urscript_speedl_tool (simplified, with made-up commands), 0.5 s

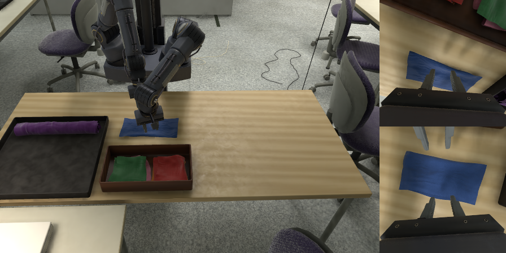R -198 862 1072, 11 97 -22, -96 5 -29, 38. L -157 862 943, -2 96 27, -96 6 -27, 38. Base. Camera 927, 1 67 74, 100 -1 0

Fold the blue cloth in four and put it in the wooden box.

right: speedl(in_tool([0.002, -0.036, 0.017, -0.21, 0.11, 0.46]), a=5)
right: rq_move(164)
left: speedl(in_tool([-0.014, 0.028, 0.019, 0.02, -0.06, 0.46]), a=5)
left: rq_move(164)
set_base([0.000, 0.000, 0.000])
